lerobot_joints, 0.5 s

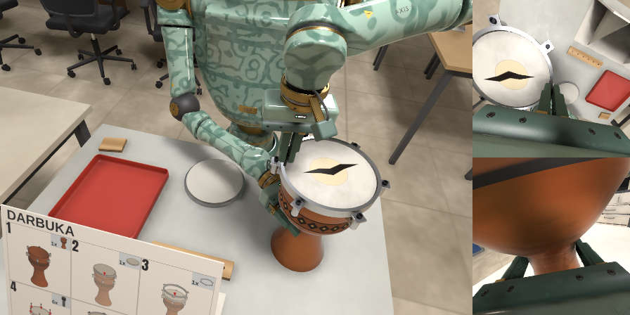R joints 32 -5 -64 76 -36 -16 -117, 483 224 129, 63 77 -11, 77 -64 0, 82. L joints 132 26 -117 92 149 -96 96, 509 134 357, -1 0 -100, 19 -98 0, 4. Torso joints 294. Base. Camera 894 113 732, -68 -13 -72, -24 97 5
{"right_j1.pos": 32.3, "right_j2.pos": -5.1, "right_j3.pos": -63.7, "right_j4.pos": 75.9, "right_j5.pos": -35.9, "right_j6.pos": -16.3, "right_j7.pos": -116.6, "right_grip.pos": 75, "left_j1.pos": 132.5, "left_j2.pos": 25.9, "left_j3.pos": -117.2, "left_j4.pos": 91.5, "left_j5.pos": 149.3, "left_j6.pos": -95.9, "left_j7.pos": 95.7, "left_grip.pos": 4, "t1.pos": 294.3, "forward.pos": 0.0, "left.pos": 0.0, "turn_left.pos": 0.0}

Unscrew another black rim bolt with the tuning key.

{"right_j1.pos": 32.3, "right_j2.pos": -5.1, "right_j3.pos": -63.7, "right_j4.pos": 75.9, "right_j5.pos": -35.9, "right_j6.pos": -16.3, "right_j7.pos": -116.6, "right_grip.pos": 65, "left_j1.pos": 125.1, "left_j2.pos": 25.7, "left_j3.pos": -114.6, "left_j4.pos": 76.8, "left_j5.pos": 146.9, "left_j6.pos": -101.5, "left_j7.pos": 78.2, "left_grip.pos": 0, "t1.pos": 294.3, "forward.pos": 0.1, "left.pos": -0.1, "turn_left.pos": 0.0}
